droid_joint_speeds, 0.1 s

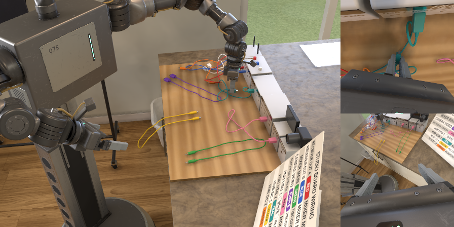R joints -49 131 43 129 -14 18 89, 433 -142 357, 4 75 -66, 100 -6 0, 110. L joints 85 79 -120 82 -54 8 -60, 364 642 46, 2 -7 -100, 44 -90 8, 11. Torso joints 910. Base. Camera 1078 -602 1028, -52 59 -62, 77 63 -6

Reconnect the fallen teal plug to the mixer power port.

[0.00, 0.00, 0.00, -0.01, 0.00, 0.00, 0.00, 0.00, 0.09, 0.09, 0.04, 0.62, -0.06, -0.53, -0.79, 0.93, 0.000, 0.000, 0.000, 0.00]
